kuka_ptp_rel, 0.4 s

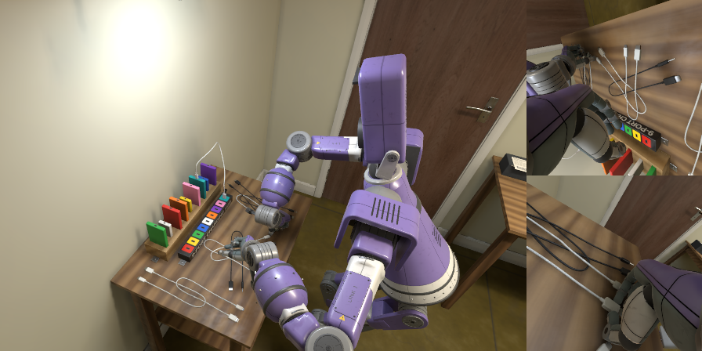R joints 108 2 -119 89 90 -98 -164, 381 -40 -4, -1 -3 -100, -27 -96 3, 5, tips 18 32 106, 18 60 108, 6 44 74, -10 40 66. L joints 29 82 -14 133 67 -38 -88, 465 249 165, 88 6 -48, 21 85 49, 20, tips 15 -29 124, 24 -64 125, 6 -64 125, -10 -41 66. Torso joints 400. Base. Camera 182 803 1049, 24 -71 -66, -92 -38 8

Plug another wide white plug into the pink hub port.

R: PTP_REL {A1 -0.29, A2 -0.04, A3 -0.15, A4 -0.36, A5 -0.24, A6 0.18, A7 -0.19}
R: GRIP(0.0)
R: SET_thumb({thumb_x 0.7, thumb_y 11.5, thumb_z -5.9})
R: SET_index({index_x 2.1, index_y -10.7, index_z -4.9})
R: SET_middle({middle_x 0.1, middle_y 0.0, middle_z -5.4})
R: SET_ring({ring_x 0.0, ring_y 0.6, ring_z -4.8})
L: PTP_REL {A1 0.19, A2 -0.23, A3 -0.07, A4 -0.04, A5 0.01, A6 -0.25, A7 -0.09}
L: GRIP(19.8)
